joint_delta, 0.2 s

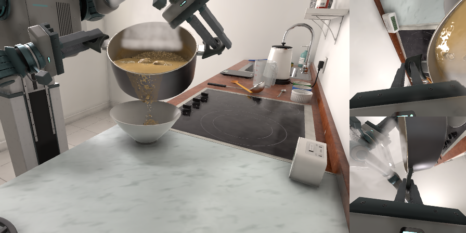R joints 7 51 -19 140 -52 23 -124, 426 -94 263, 27 93 25, -45 35 -82, 12. L joints 112 -1 -111 77 74 -94 -11, 762 18 257, 55 46 -69, -80 9 -59, 18. Torso joints 772. Camera 937 -602 311, -41 83 -38, 89 46 4

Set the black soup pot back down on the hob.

R494498502504504489507488 L503496501497503491501482
